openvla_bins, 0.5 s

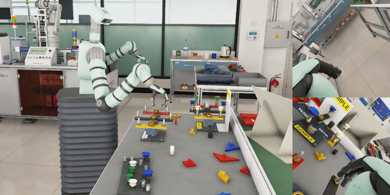R 71 37 1634, -1 97 23, 97 6 -23, 45, tips 12 8 105, 18 73 106, 5 58 101. L -32 -243 2528, -1 97 23, -100 -2 3, 81, tips 13 10 103, 18 -89 104, 3 -90 105. Base. Camera 1382, 1 -97 -23

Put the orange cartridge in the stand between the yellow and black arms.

128 128 128 128 128 128 189 128 121 127 126 135 126 129 121 109 128 128 128 128 128 128 255 128 128 128 128 128 128 128 128 128 128 128 128
